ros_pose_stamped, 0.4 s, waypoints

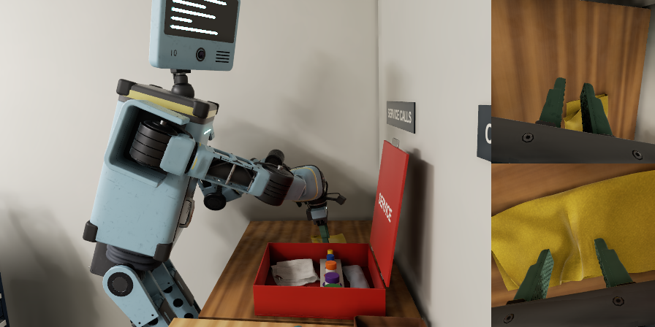R 519 113 798, 18 -2 -98, -22 -98 -2, 51. L 466 319 877, 49 7 -87, 81 -40 43, 20. Base. Camera 285 -1179 1285, -2 99 -16, 100 1 -6
right_pose: {position: {x: 0.5188, y: 0.1132, z: 0.7984}, orientation: {x: -0.990, y: 0.109, z: -0.093, w: 0.000}}
right_gripper: {position: 0.0509}
left_pose: {position: {x: 0.4660, y: 0.3191, z: 0.8773}, orientation: {x: 0.803, y: 0.537, z: 0.232, w: 0.110}}
left_gripper: {position: 0.0200}
base: {forward: 0.0000, left: 0.0000, turn_left: 0.000}

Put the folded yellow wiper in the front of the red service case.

right_pose: {position: {x: 0.5008, y: 0.1149, z: 0.8404}, orientation: {x: -0.990, y: 0.111, z: -0.091, w: 0.002}}
right_gripper: {position: 0.0724}
left_pose: {position: {x: 0.4662, y: 0.3195, z: 0.8766}, orientation: {x: 0.800, y: 0.541, z: 0.234, w: 0.109}}
base: {forward: 0.0000, left: -0.0001, turn_left: 0.000}
